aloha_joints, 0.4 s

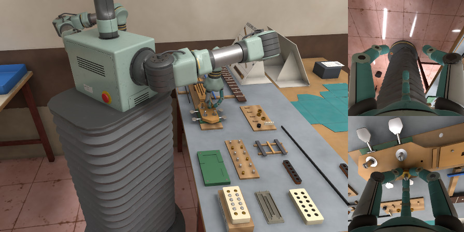R joints 100 35 -120 113 -112 75 -127, 439 -163 54, -2 2 -100, 100 5 -2, 17, tips 0 -16 147, 15 8 147, -15 8 147. L joints 88 74 -76 122 -127 123 -4, 380 373 188, 0 -1 -100, 98 -18 0, 80, tips 0 48 147, 42 -24 146, -41 -24 146. Torso joints 370. Base. Camera -516 -736 709, 64 54 -55, 64 -77 -2
[1.528, 1.285, -1.331, 2.128, -2.225, 2.155, -0.078, 0.56, 0.000, 0.048, 0.147, 0.042, -0.024, 0.146, -0.041, -0.024, 0.146, 1.743, 0.615, -2.095, 1.980, -1.952, 1.304, -2.225, 0.12, 0.000, -0.016, 0.147, 0.015, 0.008, 0.147, -0.015, 0.008, 0.147, 0.370, 0.000, 0.000, 0.000]

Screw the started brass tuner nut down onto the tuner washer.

[1.527, 1.285, -1.331, 2.128, -2.225, 2.154, -0.078, 0.56, 0.000, 0.048, 0.147, 0.042, -0.024, 0.146, -0.042, -0.024, 0.146, 1.734, 0.622, -2.085, 1.973, -1.943, 1.307, -2.187, 0.00, 0.000, -0.004, 0.141, 0.000, -0.001, 0.138, -0.001, 0.000, 0.139, 0.370, 0.000, 0.000, 0.000]
